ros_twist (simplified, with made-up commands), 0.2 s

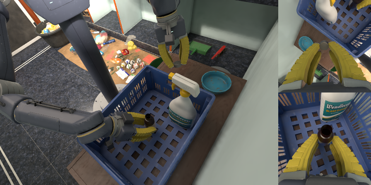R 748 -94 66, 23 65 -72, 97 -25 8, 36. L 696 122 216, 31 -2 -95, -61 -77 -18, 23. Camera 956 -206 629, -51 28 -81, 65 75 -15

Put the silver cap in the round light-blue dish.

right_twist: {linear: {x: 0.027, y: -0.038, z: -0.066}, angular: {x: 0.08, y: 0.25, z: -0.27}}
right_gripper: {position: 0.026}
left_twist: {linear: {x: 0.111, y: 0.234, z: -0.101}, angular: {x: 0.24, y: 0.30, z: -0.43}}
left_gripper: {position: 0.000}
